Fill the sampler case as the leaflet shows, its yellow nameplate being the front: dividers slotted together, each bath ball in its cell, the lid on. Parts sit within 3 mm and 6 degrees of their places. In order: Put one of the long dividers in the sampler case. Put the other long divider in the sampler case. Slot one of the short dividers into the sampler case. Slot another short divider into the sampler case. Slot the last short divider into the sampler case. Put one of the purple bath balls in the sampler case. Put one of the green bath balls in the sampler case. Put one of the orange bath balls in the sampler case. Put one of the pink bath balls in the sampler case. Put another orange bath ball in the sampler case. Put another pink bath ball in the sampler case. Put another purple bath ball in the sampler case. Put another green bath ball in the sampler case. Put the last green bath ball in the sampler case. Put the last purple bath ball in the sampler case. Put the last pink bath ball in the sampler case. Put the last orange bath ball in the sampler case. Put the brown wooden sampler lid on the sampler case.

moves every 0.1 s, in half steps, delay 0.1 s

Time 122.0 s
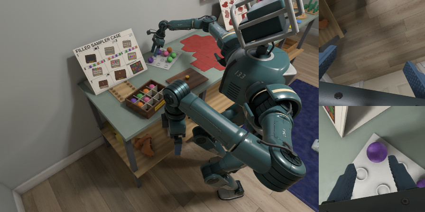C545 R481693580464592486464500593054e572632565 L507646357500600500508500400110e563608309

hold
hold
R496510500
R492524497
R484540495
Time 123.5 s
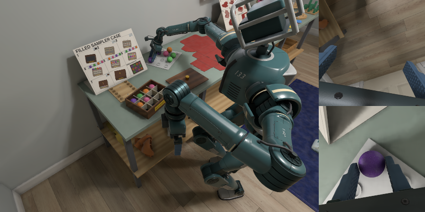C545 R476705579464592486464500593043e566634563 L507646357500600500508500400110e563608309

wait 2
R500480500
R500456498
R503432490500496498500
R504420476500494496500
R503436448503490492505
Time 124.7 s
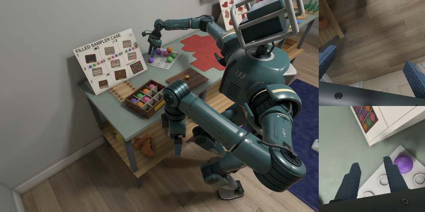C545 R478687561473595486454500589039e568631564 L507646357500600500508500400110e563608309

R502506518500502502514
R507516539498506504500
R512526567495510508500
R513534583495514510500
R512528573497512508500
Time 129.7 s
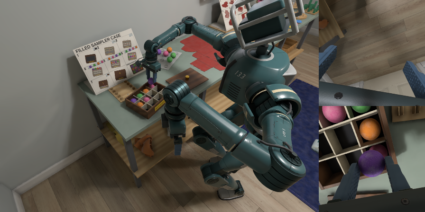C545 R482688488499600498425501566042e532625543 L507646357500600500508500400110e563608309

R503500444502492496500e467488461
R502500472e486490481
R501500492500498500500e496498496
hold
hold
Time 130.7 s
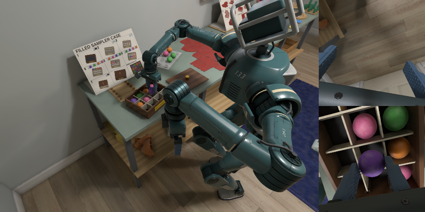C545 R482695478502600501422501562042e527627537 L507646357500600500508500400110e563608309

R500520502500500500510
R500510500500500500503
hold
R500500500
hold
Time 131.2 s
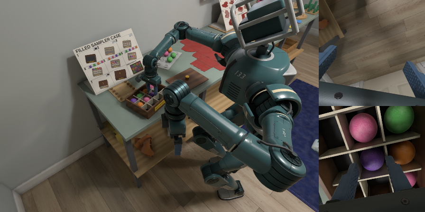C545 R483699478502600501422501562045e527628537 L507646357500600500508500400110e563608309

hold
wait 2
R500474500
R502448502
R505442514
R509452533500500500508
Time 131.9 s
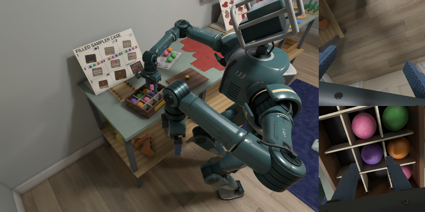C545 R483689481502600501422501562046e528625538 L507646357500600500508500400110e563608309

R519476562
R527498587
R531508603
R531510607e573504557
R531510607e576506551
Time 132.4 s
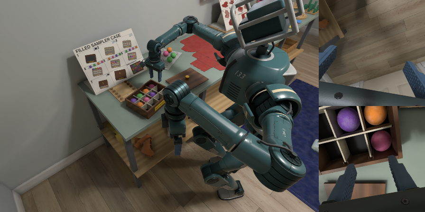C545 R490688503502600501422501562053e544626553 L507646357500600500508500400110e563608309

R531510605502500500500
R531512607
R531510607
R531510607
R531510605
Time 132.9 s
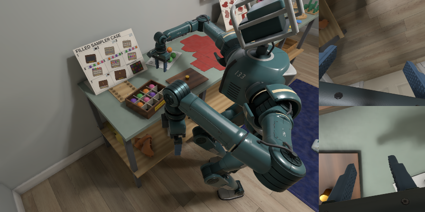C545 R499691534502600501422501562053e565630563 L507646357500600500508500400110e563608309

R531510607
R533510607502500500500
R533510607
R531508605
R531508605502500498500
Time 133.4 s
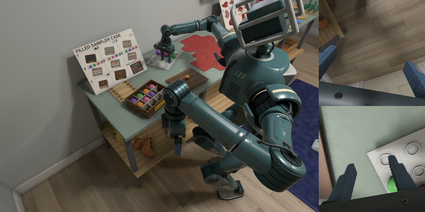C545 R507694563502600500422501562053e581633566 L507646357500600500508500400110e563608309

R529510601
R523508580
R517506556
R510502527
R503500508
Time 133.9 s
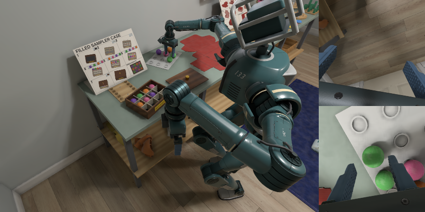C545 R512695579503600501422502562053e585634567 L507646357500600500508500400110e563608309

hold
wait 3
R498500498
hold
hold
hold
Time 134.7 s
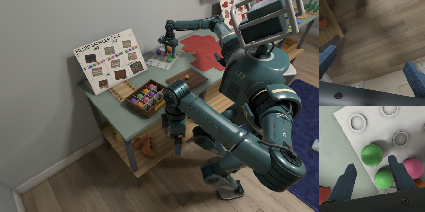C545 R512695578503600501422502562053e585634567 L507646357500600500508500400110e563608309

R500516502
R498534502
R498542500498502500500
R500538500
R500522500500500500500
hold
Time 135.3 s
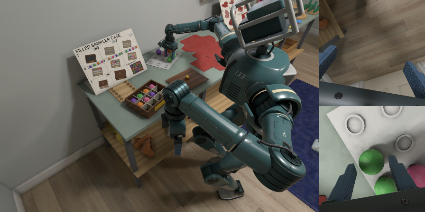C545 R512704579503600500422502563053e584634566 L507646357500600500508500400110e563608309

hold
R500500500500500500486
hold
hold
hold
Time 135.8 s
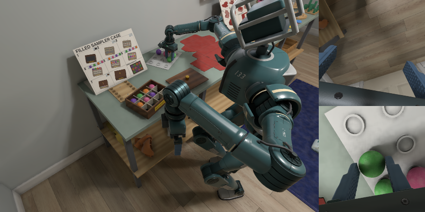C545 R512704579503600500422502563043e583634566 L507646357500600500508500400110e563608309

R500500500500500500495
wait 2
R500478500
R500456498
R497434488
R494424471
R487440443
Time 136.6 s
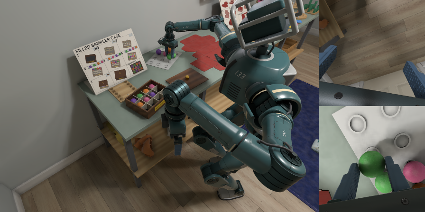C545 R511691575503600500422502563043e585633567 L507646357500600500508500400110e563608309

R481468416
R475488399
R475498391498500500500
R476502389
R474502389
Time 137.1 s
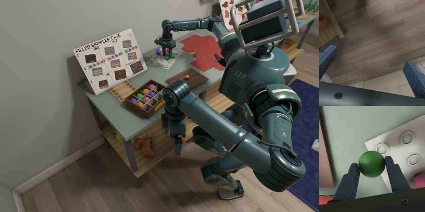C545 R506687552503600501422502563043e577632566 L507646357500600500508500400110e563608309

R474502389e445486489 Le500500500
R473502391498500500500
R473498391
R476502389498500500500
R474500389
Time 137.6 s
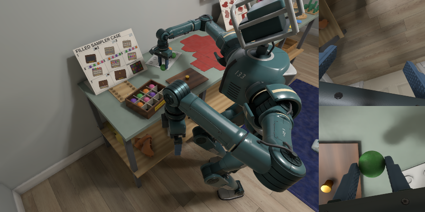C545 R498687520503600501422502563043e559629561 L507646357500600500508500400110e563608309

R473500391e421482461
R475502391498500500500e422480455
R477500396
R481500418
R487500445
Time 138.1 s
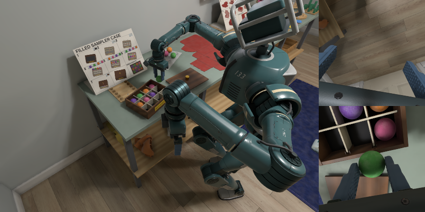C545 R492688492503600501422502563043e539625549 L507646357500600500508500400110e563608309

R494500473
R499500492
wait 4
R500500502
hold
hold
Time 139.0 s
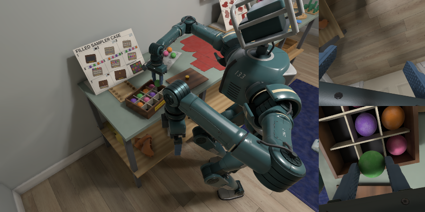C545 R491688489503600501422502563043e537625547 L507646357500600500508500400110e563608309

hold
R498516500
R498532498
R498540498
R500540500
R500532500
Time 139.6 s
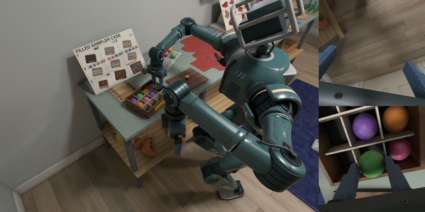C545 R491696489503600501422502563043e536628547 L507646357500600500508500400110e563608309

R500520500500500500510
R500508500
hold
hold
hold
R500500500500500500493
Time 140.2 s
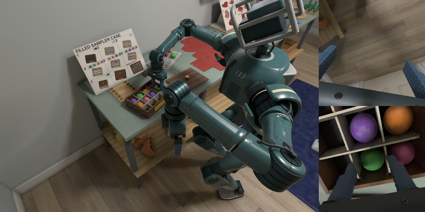C545 R491699489503600501422502563053e536629547 L507646357500600500508500400110e563608309

hold
hold
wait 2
R500474498
R500448502
R503442512
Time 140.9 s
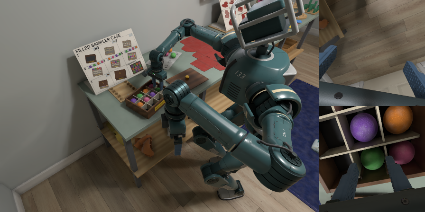C545 R491695489503600501422502563046e537627547 L507646357500600500508500400110e563608309

R510452529500500500508
R517474558
R523496584e564502546
R525508599e570506544
R527510601502500500500
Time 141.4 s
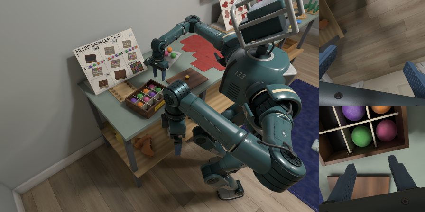C545 R495687506503600500422502563054e550626557 L507646357500600500508500400110e563608309

R529510601
R529508601
R529508603
R529508603
R527508603
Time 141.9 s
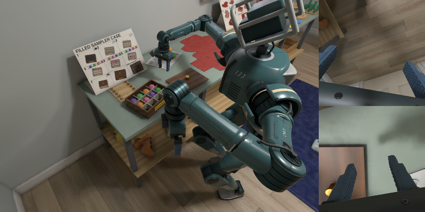C545 R503690534503600500422502563054e571631565 L507646357500600500508500400110e563608309

R527508601502500498500
R529508601
R529508601502500500500
R529510601
R527510601502500500500e534512499
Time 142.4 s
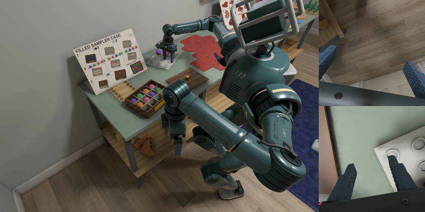C545 R511692561503600500422502563054e585633567 L507646357500600500508500400110e563608309

R527508603e526512498
R527508601e520508500
R529508601502500500500e514504499
R528508595
R522506574
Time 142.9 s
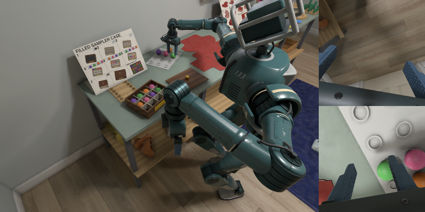C545 R518694586503600500422502563054e590635566 L507646357500600500508500400110e563608309

R514504549
R506502525
hold
hold
hold
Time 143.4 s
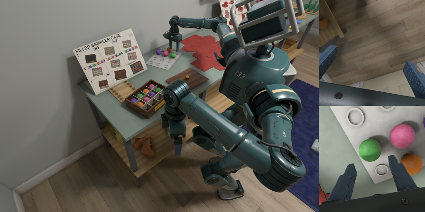C545 R520694595503600501422502563054e589635567 L507646357500600500508500400110e563608309

hold
R500518498
R500536498498500500500
R498542498
R498538500
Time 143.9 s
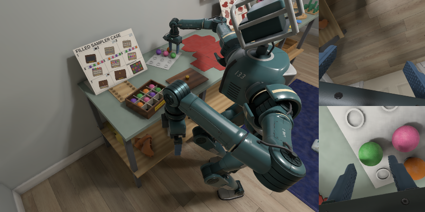C545 R520701594503600500422502563054e588635567 L507646357500600500508500400110e563608309

R500524500
hold
hold
R500500500500500500486
hold
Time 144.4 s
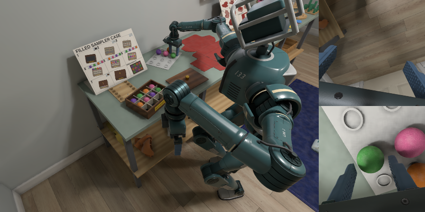C545 R520704594503600500422502563048e588635567 L507646357500600500508500400110e563608309

hold
R500500500500500500494
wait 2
R500480500
R500456498
R497432488500498500500
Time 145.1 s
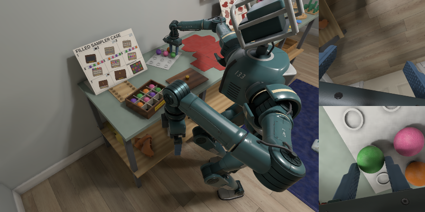C545 R520699594503600500422502563042e589635567 L507646357500600500508500400110e563608309

R492424471500494500500
R483442444500488500500
R475468420500486500500
R468486403500484498500
R467496397498484500500
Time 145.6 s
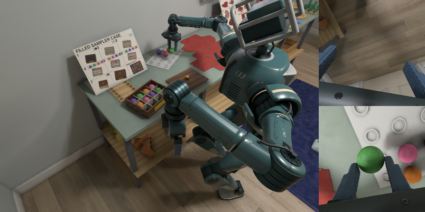C545 R514686575503600501415502553042e589634567 L507646357500600500508500400110e563608309

R465500393498484500500
R467502393498484500500
R465500393498484500500
R465500395498484500500
R467500393498484500500
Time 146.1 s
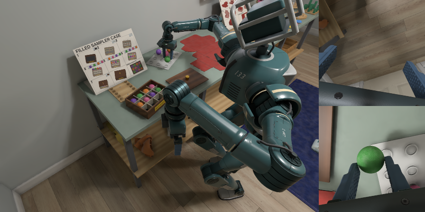C545 R506687549503600501409503541042e578632566 L507646357500600500508500400110e563608309

R467500393498484500500e439486489 Le500500500
R467500393498484500500
R465498395498484502500
R469502395498484500500
R467500395498484500500
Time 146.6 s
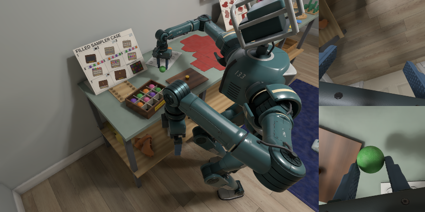C545 R497687520503600500404503527042e559629561 L507646357500600500508500400110e563608309

R467500393498484500500e421480461
R467500393498484500500
R467500395498484502500
R467500395500484502500
R467500395500482500500
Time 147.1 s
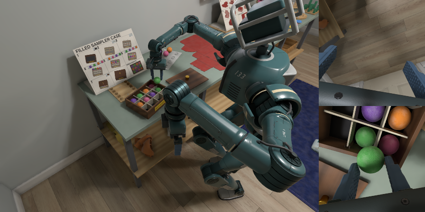C545 R488687491503600500401503512042e537625548 L507646357500600500508500400110e563608309

R467500393498484500500
R467500395498484500500
R469500395498484502500e443494421
R467500395498484502500e446494411
R469500401500484500500
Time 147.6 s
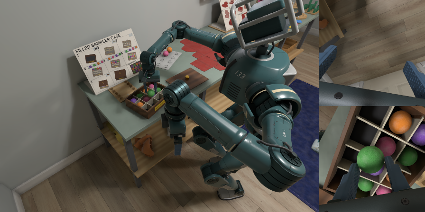C545 R479688460504600500400504495042e520624525 L507646357500600500508500400110e563608309

R477500422500488500500
R485498446498492502500
R492500475
R497500494
hold
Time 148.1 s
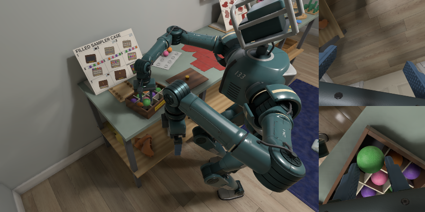C545 R476688450503600499401503489042e515625514 L507646357500600500508500400110e563608309

hold
R498516502502500500500
R496532502
R496542502
R498542502
R500532500
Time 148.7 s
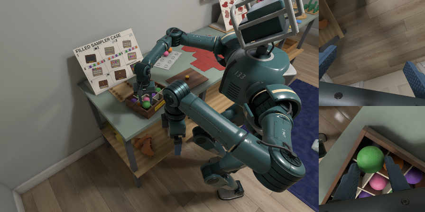C545 R475695450503600500401503489042e514629513 L507646357500600500508500400110e563608309

R500520500500500500510
R500510500500500500503
hold
hold
R500500500
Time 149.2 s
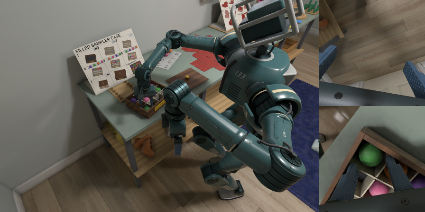C545 R475699450503600500401503489045e514630513 L507646357500600500508500400110e563608309

hold
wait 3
R500474500
R502448502
R505440514500506500500
R505450531498514500508
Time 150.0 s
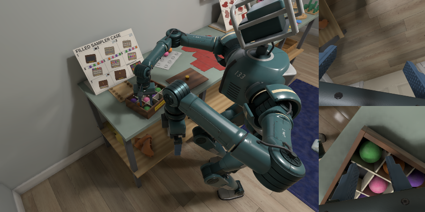C545 R476690452503600500400503491045e515626515 L507646357500600500508500400110e563608309

R509474561494522499500
R515494586492530499500
R515504600492534501500e552502593
R515506602492534501500e559500587
R515506602492534501500
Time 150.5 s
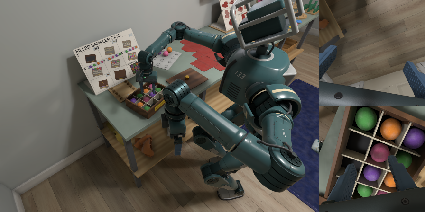C545 R478687471501600494401502515053e526625536 L507646357500600500508500400110e563608309

R515506602492536501500
R515504604492536503500
R515506604492534503500
R513506604494534503500
R513506604494536503500
